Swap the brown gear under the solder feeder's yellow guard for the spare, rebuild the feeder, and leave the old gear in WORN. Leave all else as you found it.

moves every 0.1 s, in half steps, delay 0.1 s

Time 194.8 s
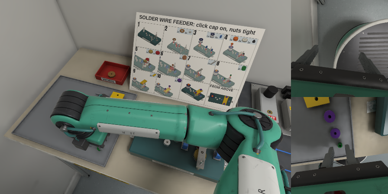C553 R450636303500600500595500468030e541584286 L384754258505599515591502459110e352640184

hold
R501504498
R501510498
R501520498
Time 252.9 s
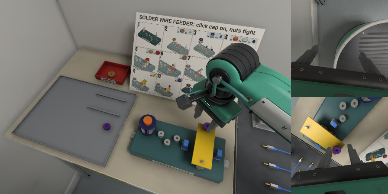C553 R528611311500600499433500574043e587572243 L384754258505599515591502459110e352639184

R405492514500402500500
R403494513500402500500
R403498513502400501500e456498568
R406498512502400501500
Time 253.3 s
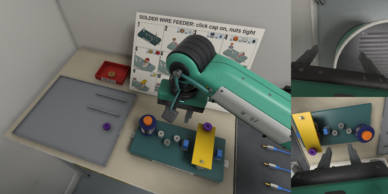C553 R508610314500600499400500510043e577573259 L384754258505599515591502459110e352639184

R403498513500400500500
R403498513499402502500
R405498514499402502500
R406500512502400501500
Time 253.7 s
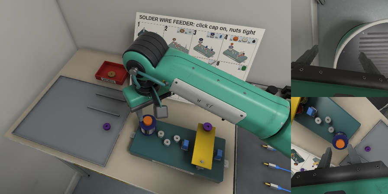C553 R487610317500600499420500440043e564572273 L384754258505599515591502459110e352639184

R406502512502400501500
R408512511500400500500
R413526511500400500500
R422544510501400503500
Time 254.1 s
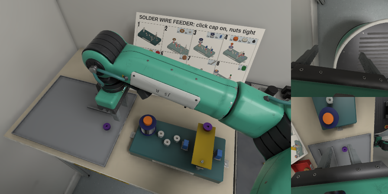C553 R467612320501600499484499401043e549572285 L384754258505599515591502459110e352639184

R436562508501402503500
R453574504502400501500
R473574502500400500500
R487564501499400502500
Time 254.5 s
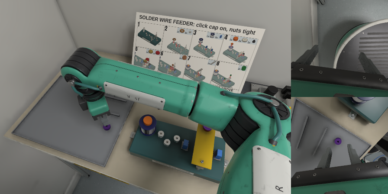C553 R455624322500600500547499412043e541575288 L384754258505599515591502459110e352639184

R496546498501402503500
R501528498502416501500
R501512498500454500500
R499502497500486500500
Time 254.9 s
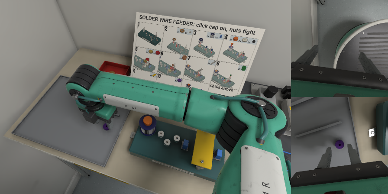C553 R454635322500600500594500466043e540577289 L384754258505599515591502459110e352639184

hold
hold
hold
hold
R503498497
